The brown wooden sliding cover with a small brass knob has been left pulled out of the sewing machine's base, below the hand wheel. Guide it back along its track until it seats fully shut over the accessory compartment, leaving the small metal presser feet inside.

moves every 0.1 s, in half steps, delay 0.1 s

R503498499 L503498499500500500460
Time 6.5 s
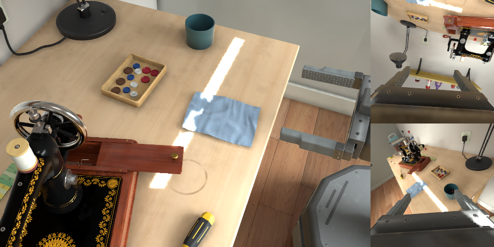C551 R543610459434550443446522582110e642603458 L539603343410512542459512409110e643585273

L495502502505496498460
L483508502516490495460
L473514503528484491500
L470516504538480485460
L469516506547480483460
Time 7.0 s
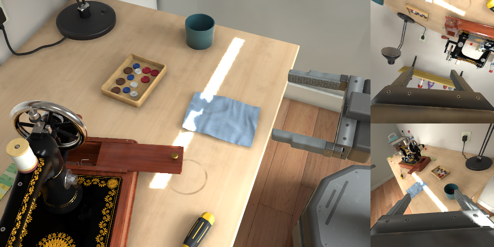C551 R543610459434550443446522582110e642603458 L533606343407511534471533410079e642592279

L470518504550480480460
L469518503551478478469
L469518503551478478500
L470520504554480478500
L472520505554480478500
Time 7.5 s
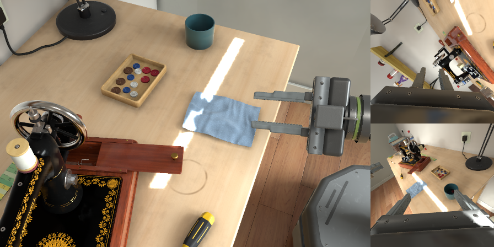C551 R543610459434550443446522582110e642603458 L524611345404516522498576435033e635601289

L472520505555480476500
L472520505553480475500
L472522505553480475500
L472524505553480475500
L472524505551480474500
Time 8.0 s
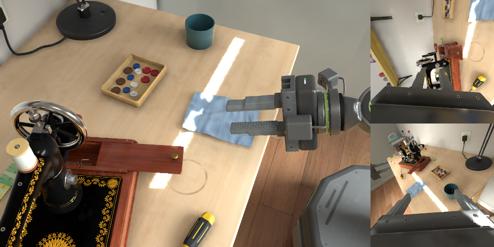C551 R543610459434550443446522582110e642603458 L515618346406529515527595483033e625605292

L474524506551478471500
L474524506551476471500
L475524507548474472500
L475524507545474470500
L477526508545474470500
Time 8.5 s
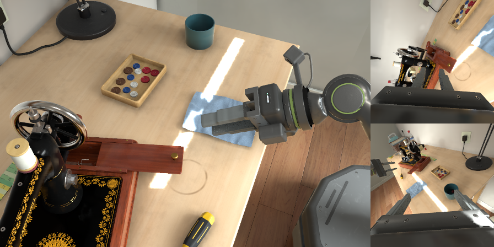C551 R543610459434550443446522582110e642603458 L507625348413548512549580535033e610606294

L478528506543472469500
L479528504541468468500
L479528504538466466500
L481530505535466467500
L483530506532466468500
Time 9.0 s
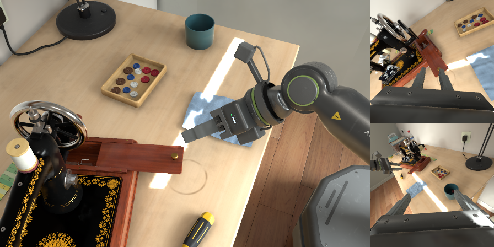C551 R543610459434550443446522582110e642603458 L501634349428569510551543575033e595605296

L484532505530464467500
L486532504527462465500
L489532503525460464500
L489532503521462466500
L492532502518464469500
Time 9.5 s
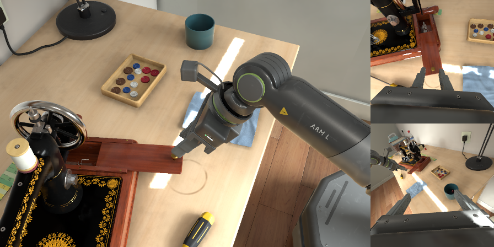C551 R543610459434550444446522582110e642603458 L496644350451587507527507596033e581603301

L495528502512470475500
L495526502506478481500
L497522501503486486500
L500516500500492491500
L500510500500496496500
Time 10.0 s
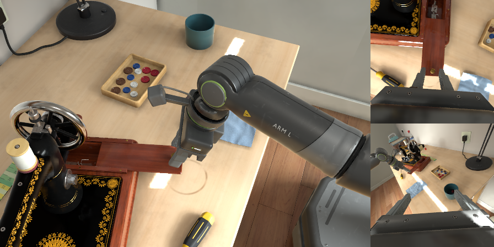C551 R543610459434550443446522582110e642603458 L494651351466594505508498600033e575602307

L502506501
L502502501
hold
L502498501500500500500
hold
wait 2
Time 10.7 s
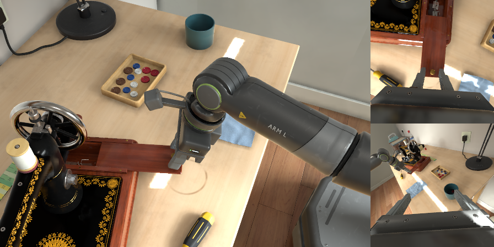C551 R543610459434550443446522582110e642603458 L494652351466594505507497600033e574602308

hold
L504496500
hold
L504496500
L503496499
hold
L503498499500500500467
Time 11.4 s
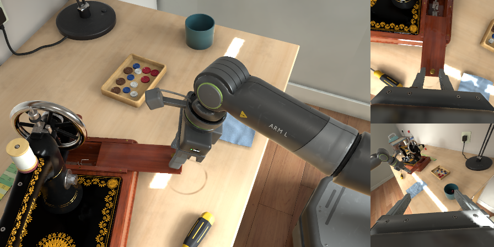C551 R543610459434550443446522582110e642603458 L495652351466594505507497600033e575602308

L501502498
L499502497
L500500500
hold
hold
hold
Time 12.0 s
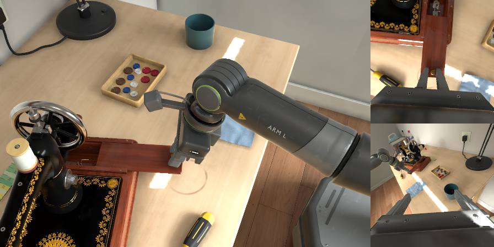C551 R543610459434550443446522582110e642603458 L494653351466594505508497600013e574602308

hold
R503498499
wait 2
L488498498
L471500498
L452500500499500502500
L440500500498500503500
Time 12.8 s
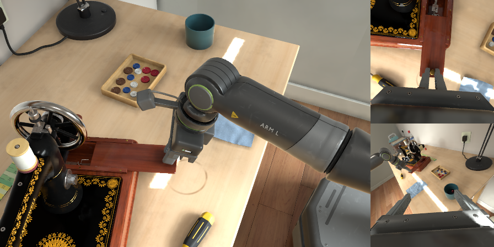C551 R544610459434550443446522582110e642603457 L488653351466594506508497600012e570601310

L433500501
L433500501498498503500
L440500500498498503500
L450500499
L463500497498500503500
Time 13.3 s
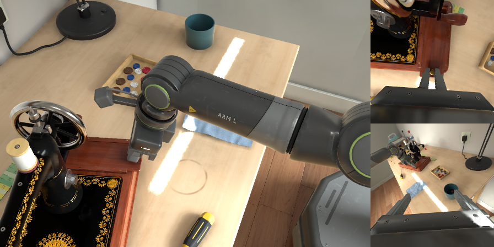C551 R543610459434550443446522582110e642603458 L472653353465594506508497600012e558595319

L474500497
L483500497
L489500496
L493500496
L495500497
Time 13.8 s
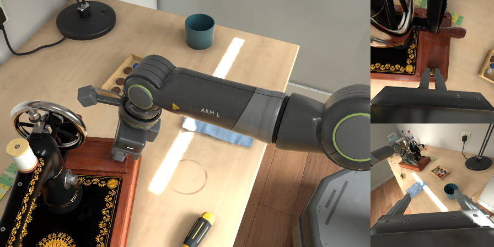C551 R543610459434550443446522582110e642603458 L467653353464593506508497600012e554592322

L496500495
L498500496
L498500496499498502500
L498500496
L496500495
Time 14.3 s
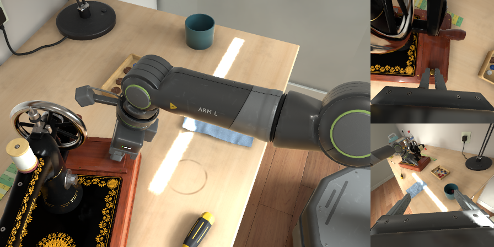C551 R543610459434550443446522582110e642603457 L466653353464593506508497600012e554592323

hold
L495500497
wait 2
L496498495498500503521
L498496495
L500496496
hold
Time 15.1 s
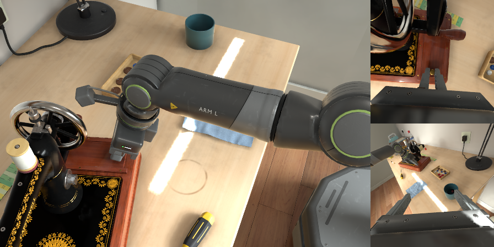C551 R543610459434550443446522582110e642603458 L466653353464593505508497600012e554592323

L500492496
L503490499
L509480500
L513466501
L523448499
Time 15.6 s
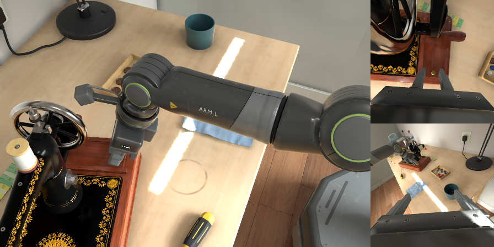C551 R543610459434550443446522582110e642603458 L467650352463593505508498600033e555592320

R503498499 L533434498
L543436497
L545446498
L535464499
L523478499
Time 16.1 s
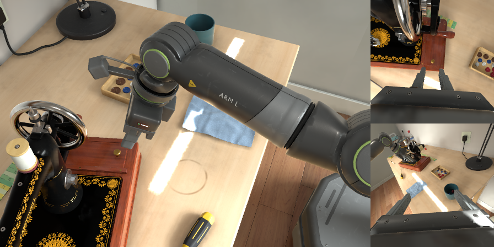C551 R543610459434550443446522582110e642603458 L476635352463593505508498600033e559593310

L513490501
L506496501
hold
hold
hold
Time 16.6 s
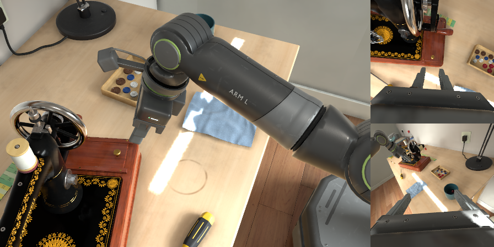C551 R543610459434550443446522582110e642603458 L478633352463593505508498600033e559593310

hold
hold
hold
hold
hold
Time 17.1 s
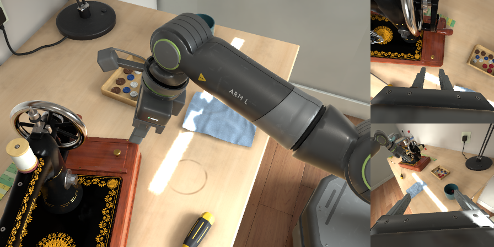C551 R543610459434550443446522582110e642603457 L478633352463593505508498600033e559593310

done
